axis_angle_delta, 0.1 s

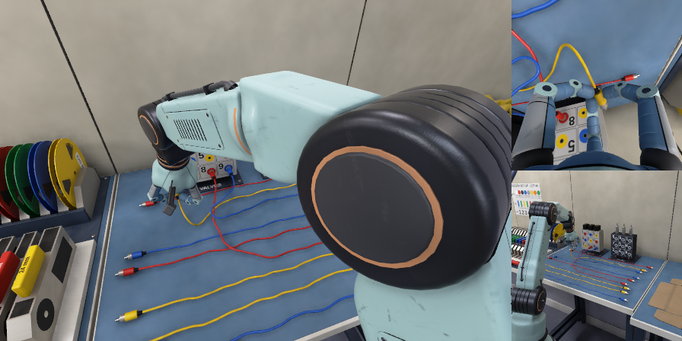R 552 225 64, 33 10 -94, 63 72 29, 9, tips 0 -12 130, 10 12 133, -10 -2 129. Base. Head -18 38. Camera 76 183 488, 75 -24 -62, -31 -95 0

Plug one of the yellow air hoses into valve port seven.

position: 0.3 -1.9 -0.1; rotation: 0.20 -0.18 -0.96 14.0; gripper: 0.0; thumb: 0.0 0.2 -0.1; index: -0.9 -0.7 -0.7; middle: 0.5 0.3 -0.1
